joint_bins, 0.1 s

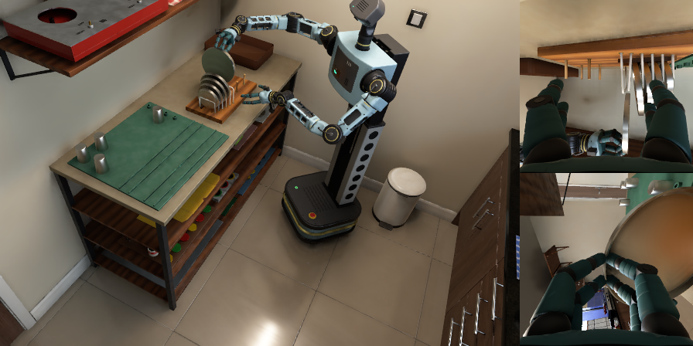R joints 53 76 -50 83 -27 42 -74, 616 -357 1168, 71 68 -17, -13 -12 -98, 0, tips 18 -7 130, 19 6 130, -19 6 131, -19 -7 130. L joints 35 4 -65 89 27 -33 -82, 470 -227 963, 42 -82 -39, 89 46 -1, 112, tips 19 66 131, 19 -66 131, -19 -66 131, -19 66 131. Torso joints 746. Base. Camera 1136 1332 2128, -31 -63 -72, -93 35 10

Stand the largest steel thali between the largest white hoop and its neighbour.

127 128 128 128 128 128 127 1 128 128 128 128 128 128 128 128 128 128 128 128 128 128 128 128 128 128 128 255 128 128 128 128 128 128 128 128 128 128 128 128 128 128 128 128
